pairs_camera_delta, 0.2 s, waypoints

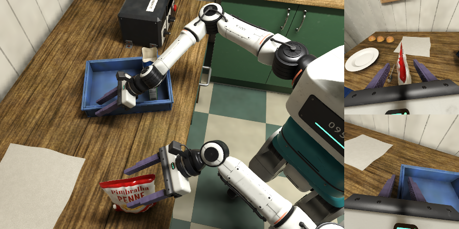R -278 -26 1047, -80 40 44, -10 -82 56, 45. L -113 203 750, -84 42 34, -18 -81 56, 84. Camera 1786, 0 -57 -82

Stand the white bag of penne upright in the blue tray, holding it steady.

R: position x=+0 y=+0 z=+0 grip=-40 | L: position x=+0 y=+0 z=+0 grip=-35
